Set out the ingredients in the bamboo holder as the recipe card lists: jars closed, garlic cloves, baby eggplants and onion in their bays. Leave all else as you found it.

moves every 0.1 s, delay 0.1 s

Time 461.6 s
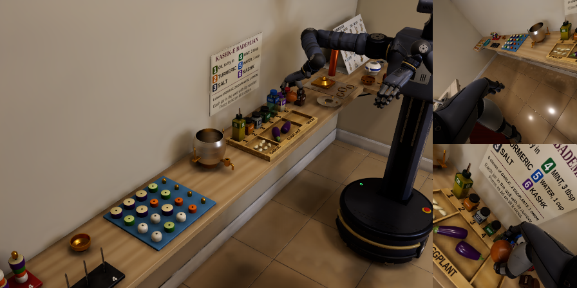C533 R597753762503600508408500539048t515513624i523576626m506576625r490543556l478542551e625704829 L674708662500600500586500551096t515512623i521394624m504394625r487393622l472396602e757704647

B470500500
B474500500
B479500500
B483500500
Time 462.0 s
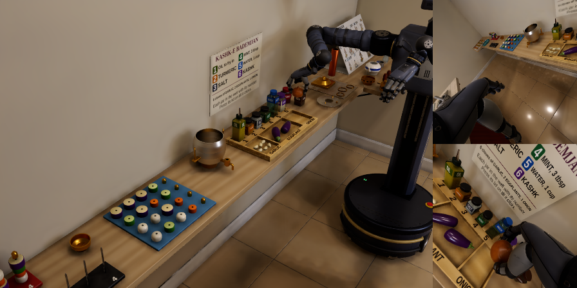C533 R606753773503600508408500539048t515513624i524576626m506576625r490543556l478542551e634704840 L683708673500600500586500551096t515512623i521394624m504394625r487393622l472396602e766704658

B488500500
B493500500
hold
hold
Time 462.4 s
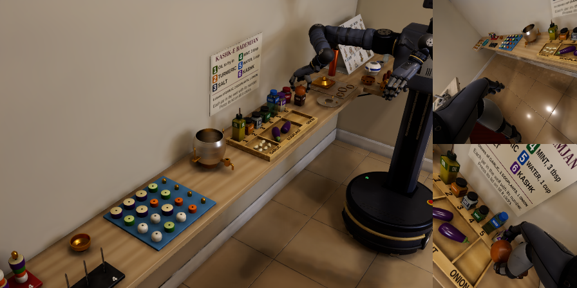C533 R609753777503600508408500539048t515513624i523576626m506576625r490543556l478542551e637704844 L686708678500600500586500551096t515512623i521394624m504394625r487393622l472396602e769704663

hold
hold
hold
R501512500
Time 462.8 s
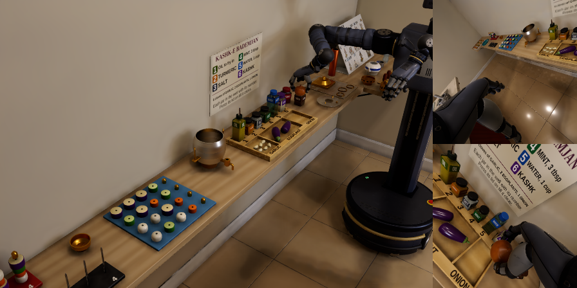C533 R609753777503600508408500539048t515513624i524576626m506576625r490543556l478542551e637704844 L686708677500600500586500551096t515512623i521394624m504394625r487393622l472396602e769704663

R502526500
R502537500
R502543499
R503546499
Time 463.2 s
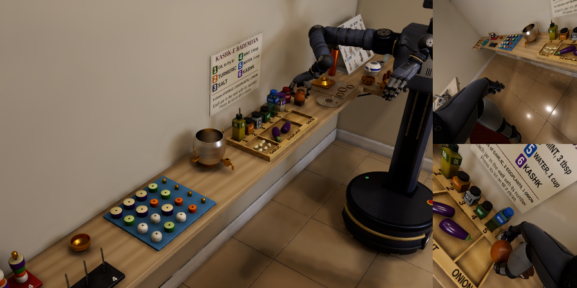C533 R610764777503600508408500539048t515513624i524576626m506576625r490543556l478542551e637705844 L686708677500600500586500551096t515512623i521394624m504394625r487393622l472396602e769704663

R504545500
R503538500
R502530500
R501520500
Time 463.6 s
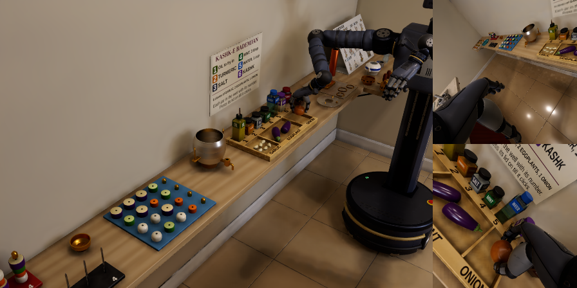C533 R611783777503600508408500539048t515513624i524576626m506576625r490543556l478542551e636710840 L686708677500600500586500551096t515512623i521394624m504394625r487393622l472396602e769704663

R501511500
R500504500
R500501500
hold
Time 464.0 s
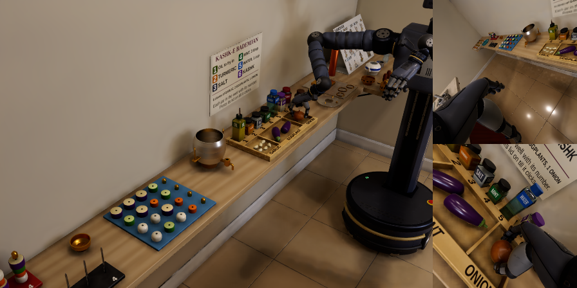C533 R611789777503600508408500539048t515513624i523576626m506576625r490543556l478542551e635712839 L686708677500600500586500551096t515512623i521394624m504394625r487393622l472396602e769704663

hold
Rt501509499i500496499m500495499
Rt500503500i500499500m500498500
Rt500499500i500501500m500501500
Rt500498500i500502500m500502500
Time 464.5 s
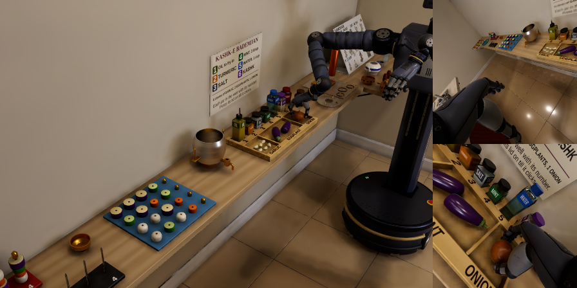C533 R611789777503600508408500539049t515513624i524576625m506576626r490543556l478542551e635712839 L686708677500600500586500551096t515512623i521394624m504394625r487393622l472396602e769704663

Rt500497500i500503500m500503500
Rt500496500i500505500m500504500
Rt500495500i500509500m500509500r500498504l500498504
Rt500497500i500507500m500507500l500499503
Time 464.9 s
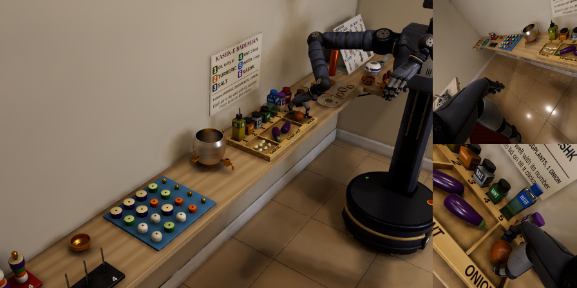C533 R611789777503600508408500539055t515509624i524580626m506580626r490543556l478542551e635712839 L686708677500600500586500551096t515512623i521394624m504394625r487393622l472396602e769704663

Rr500498507l501498506
Rr500500504l501500503
R500498500r500500502l500500503
R500490500r500500502l500500502
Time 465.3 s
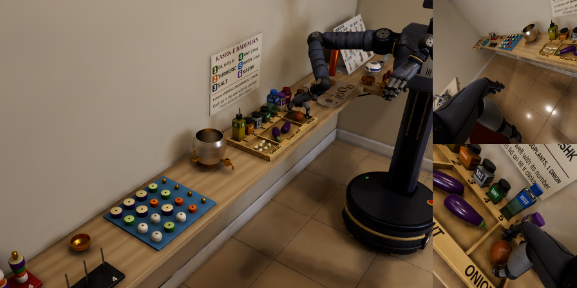C533 R611789777503600508408500539065t515506624i524587626m506586626r490541562l479540556e635712839 L686708677500600500586500551096t515512623i521394624m504394625r487393622l472396602e769704663

R501481500500499500500
R502469499500494500500r500500502
R503460498500490500500r500500502l501500501
R506456495500493500500
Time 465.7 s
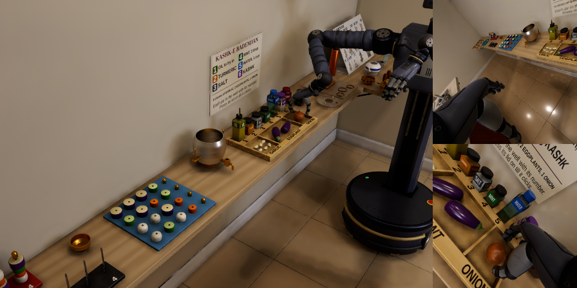C533 R611781777503600508406500535065t515506624i524587626m506586626r490541564l478540558e636710841 L686708677500600500586500551096t515512623i521394624m504394625r487393622l472396602e769704663

R510455493r500499501
R512454491500502500500l500499501
R512456491500505500500
R510463492500506499500e493492487
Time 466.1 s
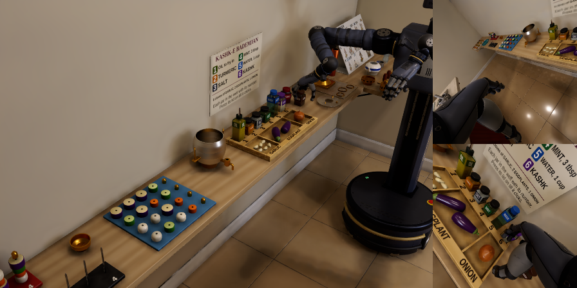C533 R615761774502600508405500531065t515506624i524587626m506586626r490540566l479539559e637706843 L686708677500600500586500551096t515512623i521394624m504394625r487393622l472396602e769704663

R508471494501505499500e494492487
R507475494501504500500e495487488 Le500500499
R505480496500503500500e497483492 Le499500500
R504484497e499484496
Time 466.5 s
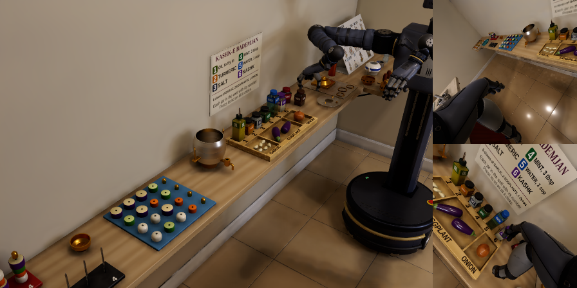C533 R619747771503600508407500538065t515506624i524587626m506586626r490540566l479539560e634702838 L686708677500600500586500551096t515512623i521394624m504394625r487393622l472396602e769704663

R503491498e500488498
R501496499
R500498500
hold
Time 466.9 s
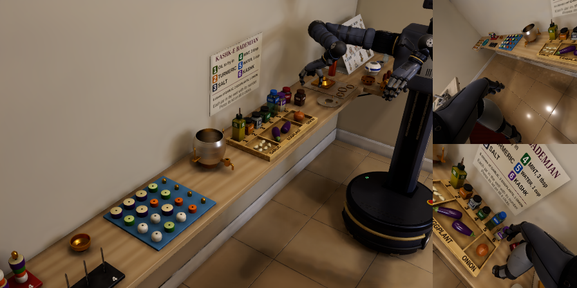C533 R620742770503600508408500539065t515506624i524587626m506586626r490540566l479539560e634697837 L686709677500600500586500551096t515512623i521394624m504394625r487393622l472396602e769705663

hold
hold
hold
hold
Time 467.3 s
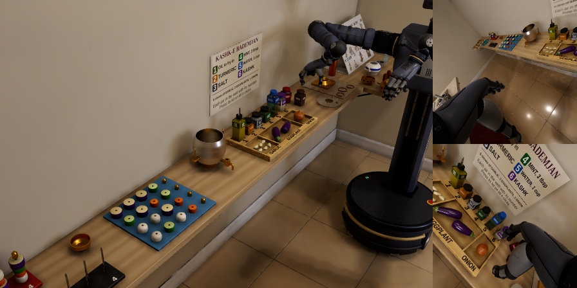C533 R620742770503600508408500539065t515506624i524587626m506586626r490540566l479539560e634696837 L686708677500600500586500551096t515512623i521394624m504394625r487393622l472396602e769705663

hold
hold
hold
hold
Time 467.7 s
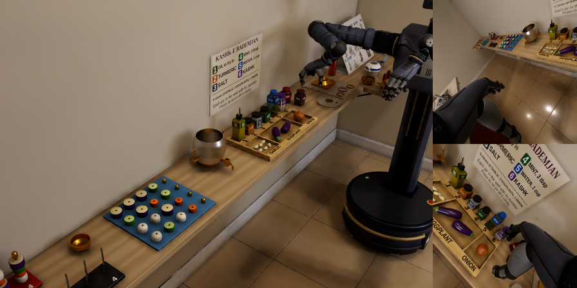C533 R620742770503600508408500539065t515506624i524587626m506586626r490540566l479539560e634697837 L686708677500600500586500551096t515512623i521394624m504394625r487393622l472396602e769705663

done
